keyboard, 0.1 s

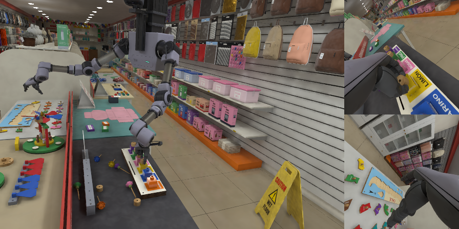R -1040 417 1743, -15 82 56, -99 -16 -2, 96, tips 15 -12 123, 26 105 124, 5 106 125, -16 106 122, -40 102 103. L -112 654 1208, -1 100 -1, 26 -1 -97, 24, tips 15 -28 124, 22 -65 125, 5 -68 125, -12 -43 56, -28 -40 51. Base. Camera 745, 2 28 96, 100 -8 0

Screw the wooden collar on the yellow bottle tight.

L> a1 r1 e10 x15 thumb 0 1 0
